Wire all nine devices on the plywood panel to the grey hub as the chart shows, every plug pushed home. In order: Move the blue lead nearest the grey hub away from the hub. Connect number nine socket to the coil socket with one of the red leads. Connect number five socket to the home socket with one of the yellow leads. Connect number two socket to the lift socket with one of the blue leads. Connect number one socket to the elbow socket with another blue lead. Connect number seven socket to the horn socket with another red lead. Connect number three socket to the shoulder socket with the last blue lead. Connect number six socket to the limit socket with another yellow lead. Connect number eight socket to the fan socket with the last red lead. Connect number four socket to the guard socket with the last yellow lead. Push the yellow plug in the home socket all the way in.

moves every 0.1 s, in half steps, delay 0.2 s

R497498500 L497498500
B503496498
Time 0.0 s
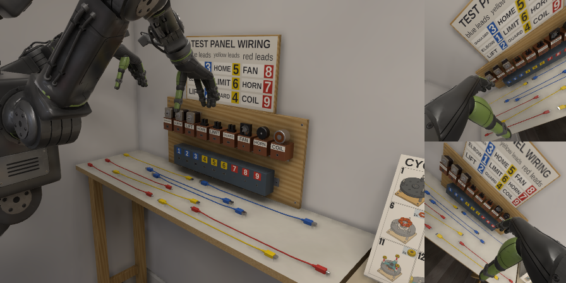C515 R488537481501600500562499579096t515488623i521606624m504606625r487607622l472604602e469477386 L431532546500600500440500420096t515512623i521394624m504394625r487393622l472396602e351513553

B510487494
B519476489
B526466485
B532459481
B534456480
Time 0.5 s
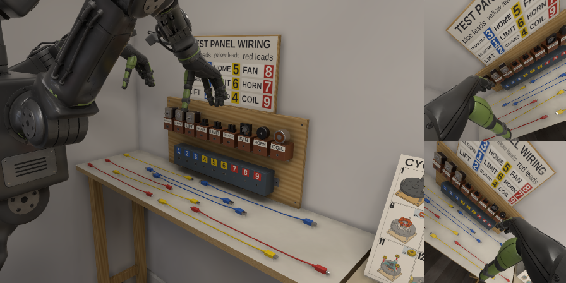C515 R496537479501600500563499577096t515488623i521606624m504606625r487607622l472604602e475477384 L441532545501600499438500422096t515512623i521394624m504394625r487393622l472396602e360513554

B533457480
B529463483
B522472487
R484492500 B513483492
hold
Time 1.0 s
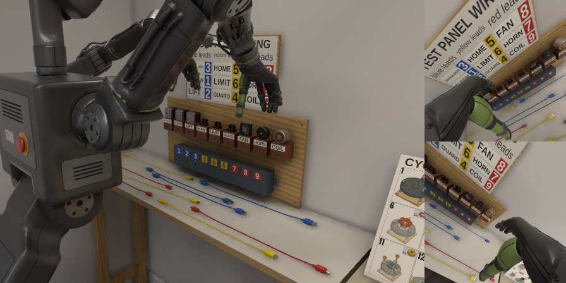C515 R530538469500600500569500573096t515488623i521606624m504606625r487607622l472604602e499477376 L480532539499600500432499426096t515512623i521394624m504394625r487393622l472396602e397513554

hold
hold
hold
hold
hold
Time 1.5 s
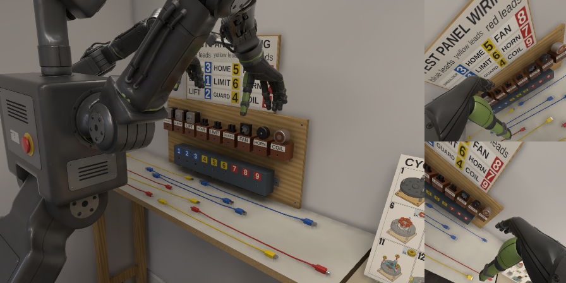C515 R531537468501600500569499572096t515488623i521606624m504606625r487607622l472604602e503476374 L481532538501600500432500427096t515512623i521394624m504394625r487393622l472396602e403513554

L500498497
hold
hold
hold
hold
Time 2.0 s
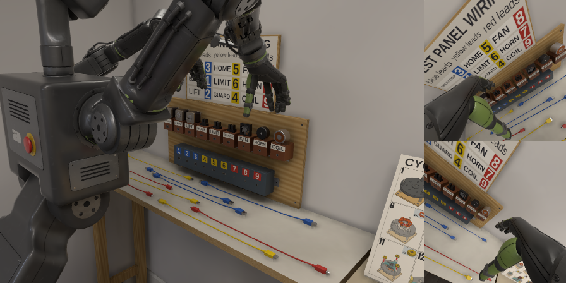C515 R533537467500600500569500572096t515488623i521606624m504606625r487607622l472604602e504477374 L483532538500600500432500427096t515512623i521394624m504394625r487393622l472396602e404513554

Li499500500m500510500r500504501
Li497500500m500534493r500524499l501512505
Li495500500m501554471r501557481l505543504
Li495500500m502548457r502558455l507562480
Lm502525463r502536452l505548456
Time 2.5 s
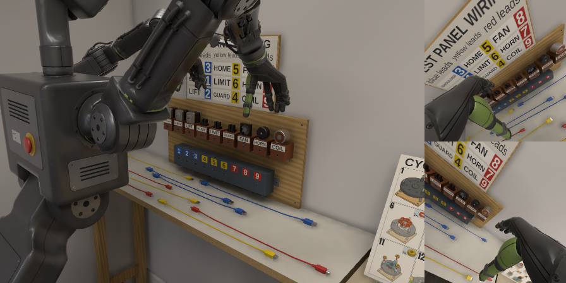C515 R533537468500600500569500572096t515488623i521606624m504606625r487607622l472604602e504477375 L483532538500600500432500427090t515512623i519394624m504419621r487411622l473404606e404513554

Lm501507481r501510469l502520459
Lm500502493r501501490l500502478
Lm500500495l501500495
Lm500500496r500500498l501500498
Lr500500495l500499497
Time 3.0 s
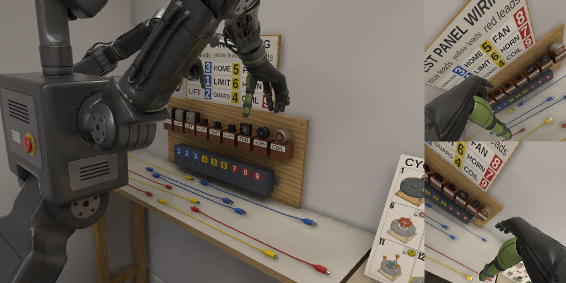C515 R532537467500600500569500572096t515488623i521606624m504606625r487607622l472604602e504477375 L483532538500600500432500427072t515512623i515395624m506457578r490460571l478462563e404513554

Rm500499500 Lr500499496l500499497
Ri498500500m500488501r500494501l500499500 Lr500500498
Ri496500500m500457488r500467498l502482507
Ri495500500m501443464r502439474l505451500
Rm502458455r502446453l507438474
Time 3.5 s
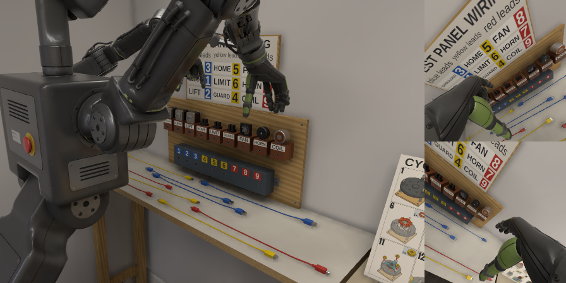C515 R532537467500600500569500572096t515488623i520606624m504597626r487602622l472603603e504477375 L483532538500600500432500427072t515512623i515395624m506456574r490460567l479461560e404513554

Ri498500500m502482467r504472453l505458454
Rm501496486r502494474l503485462
Rm500498493r500499492l500501483
Rr500500495l501501494
Rm500500497l501501496
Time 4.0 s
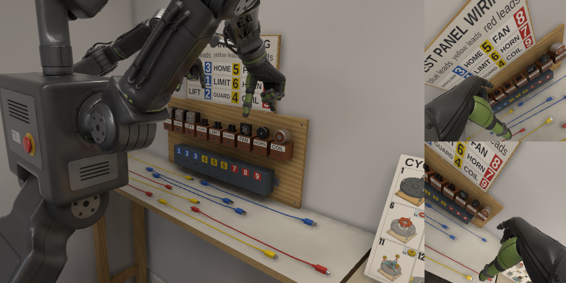C515 R532537467500600500569500572072t515488623i515605624m506544578r490540571l478538564e504477375 L483532538500600500432500427072t515512623i515395624m506456574r490460567l479461560e404513554

Rr500500498l501500498
Rr500500499l500500499
R497498500502502501500
R497496500506504505500
R497494497511508509500
R497492497515514513500e497506485
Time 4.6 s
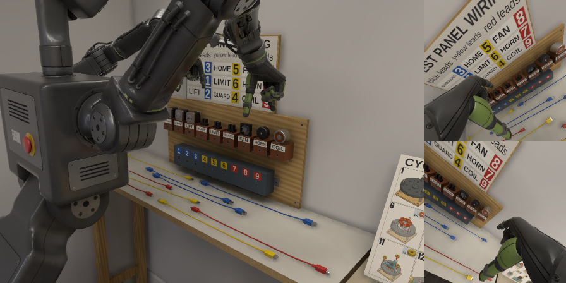C515 R532537468500600501570500572072t515488623i515606624m506544574r490540567l479539560e504477375 L483532538500600500432500427072t515512623i515395624m506456574r490460567l479461560e404513554

R496490499521518518500e495508481
R496488499525522523500e498514475
R494484501530526530500e500520472
R496480502534530534500e500524466
R499478502540532539500e500530463
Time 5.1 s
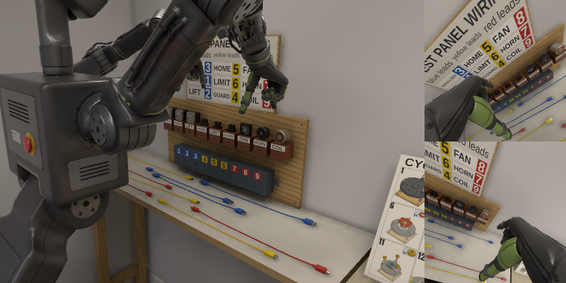C515 R532536468486597518579500561072t515488623i515606624m506544574r490540567l479539560e503480369 L483532538500600500432500427072t515512623i515395624m506456574r490460567l479461560e404513554

R497474503545534546500e501534462
R499468504547536553500e504540461
R502462504549536559500e506544461
R506458502553536565500e506550461
R509456502555536572500e508556462
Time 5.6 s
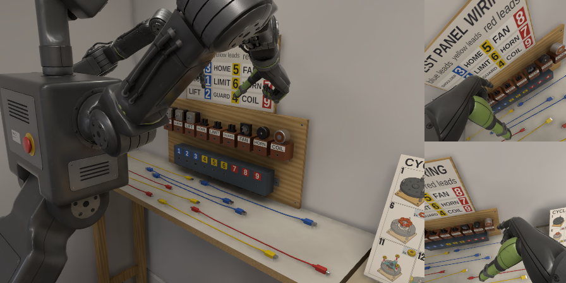C515 R531528471464570561592516536072t515488623i515606624m506544574r490540567l479539560e503489358 L483532538500600500432500427072t515512623i515395624m506456574r490460567l479461560e404513554

R510454501555534580500e511562468
R514454499556530586500e515564473
R518456497559526591500e518568479
R521460497558522598500e520570483
R524468499557516603500e525572492
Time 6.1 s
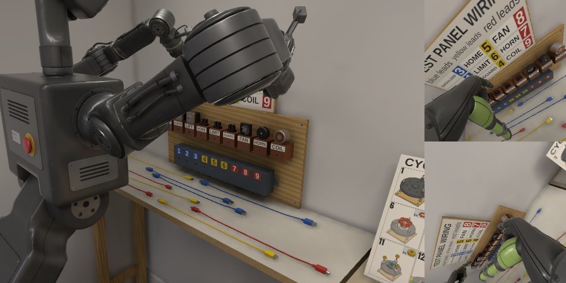C515 R535514472465498594572563529072t515488623i515606624m506544574r490540567l479539560e506504349 L483532538500600500432500427072t515512623i515395624m506456574r490460567l479461560e404513554

R524476502555510606500e529570503
R522484508552504609500e532570508 L497498500
R517494514551498613500
R509504523548490614500
R503512534543486614500
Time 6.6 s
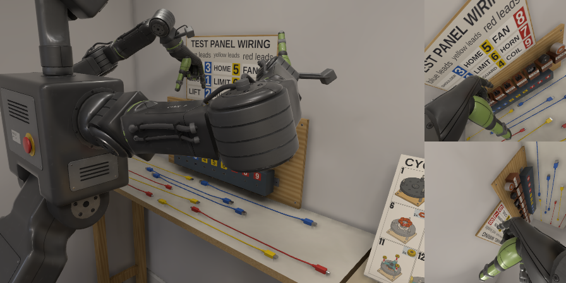C515 R544504471516437576501577564072t515488623i515606624m506544574r490540567l479539560e513523348 L483532538500600500432500427072t515512623i515395624m506456574r490460567l479461560e404513554

R491518545539482613500
R479524553534478609500e542538553
R468526560529476605500e542526559
R456528565524474606500e540516565
R444532568516474602500e537508568
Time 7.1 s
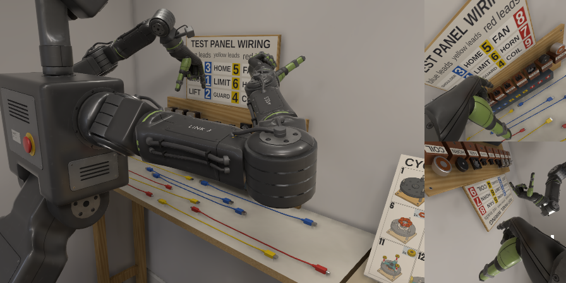C515 R547510481570461559438507578072t515488623i515606624m506544574r490540567l479539560e524538359 L483532538500600500432500427072t515512623i515395624m506456574r490460567l479461560e404513554

R438540568512478601500e535498574
R439558569502488598500e534492581
R450582565489500588500e530484585
R468598551478514567500e524480580
R482606531467524548500e518480575
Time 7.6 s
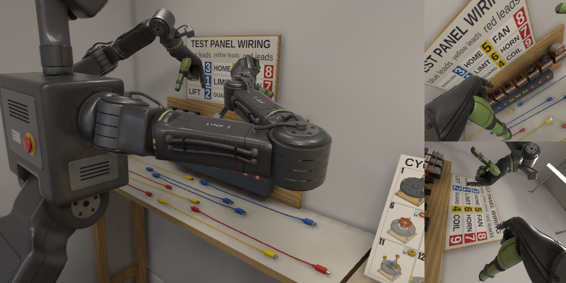C515 R533524501566524571455437563072t515488623i515606624m506544574r490540567l479539560e534539379 L483532538500600500432500427072t515512623i515395624m506456574r490460567l479461560e404513554

R487608513461526535500e510476569 Le500498500
R490602497460528523500e507474563
R493594484459528515500e504474558
R493584474458528509500e500472560
R495574465459528505500e498474556
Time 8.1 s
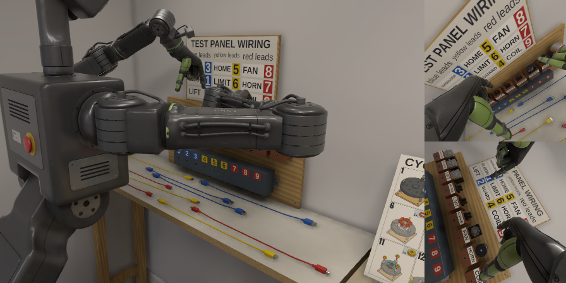C515 R527555508557569544499447585072t515488623i515606624m506544574r490540567l479539560e538533399 L483532538500600500432500427072t515512623i515395624m506456574r490460567l479461560e404513554

R499556460463526500500e496472549
R502546457467524496500e493476546
R503534459470522493500e494474539
R505526460472520493500e493476533
R505518463475518492500e493482530
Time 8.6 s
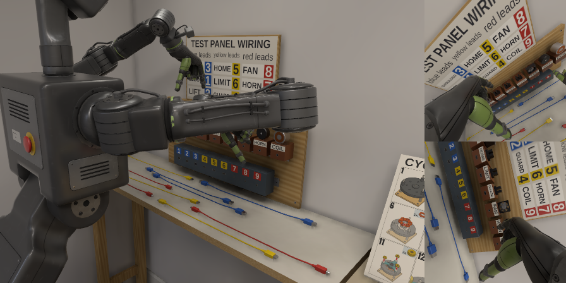C515 R527575496560580501524480595072t515488623i515606624m506544574r490540567l479539560e538526412 L483532538500600500432500427072t515512623i515395624m506456574r490460567l479461560e404513554

R506510468481514492500e495486522
R503506474485510493500e495488519
R501502480488508493500e496490517
R502500486493506496500e497496510
Re499498502
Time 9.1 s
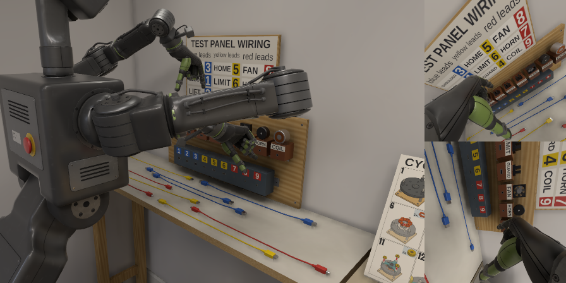C515 R529580486564573476538498593072t515488623i515606624m506544574r490540567l479539560e536521419 L483532538500600499432500427072t515512623i515395624m506456574r490460567l479461560e404513553

R498498499498500499500
hold
hold
hold
hold
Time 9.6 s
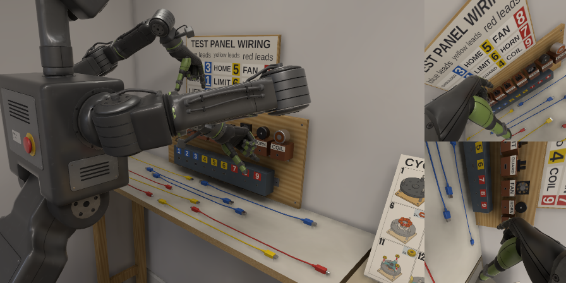C515 R530580484565571471540500592072t515488623i515606624m506544574r490540567l479539560e536520421 L483532538500600499432500427072t515512623i515395624m506456574r490460567l479461560e404513553

hold
R497496497
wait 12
R498500499t500501500i500499500 L498502499503502500500t500499501i500502501
R510506498500504500500t500512502i500489502 L498526499510514501500t500495502i500510502
R523512498500506500500t500512501i500487501 L498550499516526500500
R527516499500506500500t500514501i500485501 L498560499520530501500t500496501
